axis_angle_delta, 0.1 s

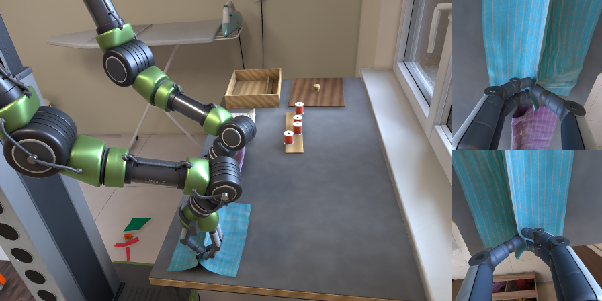R 409 -100 44, 1 0 -100, 100 -1 1, 0, tips 0 -14 143, 12 0 144, -12 0 144. L 410 83 44, 2 0 -100, -100 0 -2, 0, tips 0 15 143, 12 1 144, -12 2 145. Base. Camera 640 -668 729, -21 81 -55, 98 19 -11

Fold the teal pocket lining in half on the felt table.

right position: -0.2 0.0 0.4; rotation: -0.24 -0.91 0.33 0.8; thumb: 0.0 1.3 -0.6; index: 0.0 -1.2 -0.6; middle: 0.0 -1.1 -0.5
left position: -0.2 0.0 0.4; rotation: -0.21 -0.85 -0.49 0.5; thumb: 0.0 -1.4 -0.6; index: 0.0 1.0 -0.5; middle: 0.0 1.2 -0.6
base: 0.0 0.0 0.0
